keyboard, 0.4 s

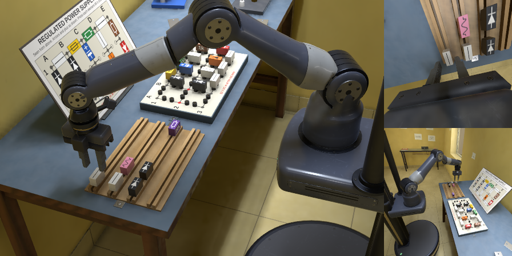R -280 851 935, 0 100 1, 93 0 -36, 36. Base. Camera 909, -3 62 78, 100 4 0

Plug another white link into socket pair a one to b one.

> f4 s1
